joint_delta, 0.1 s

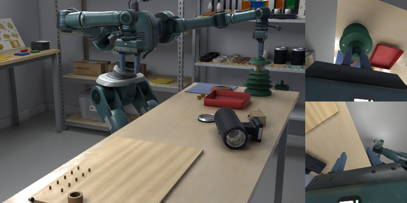R joints 131 67 -124 94 -75 94 103, 443 -409 988, 0 0 -100, -99 -17 0, 61. L joints 100 55 -90 67 92 -99 -145, 538 424 970, 1 0 -100, 38 -93 0, 23. Torso joints 315. Base. Camera 1691 -1503 1311, -69 67 -27, 70 71 -1

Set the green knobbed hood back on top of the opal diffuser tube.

R500501500500500500500500 L488505501508499513506479 B500500500
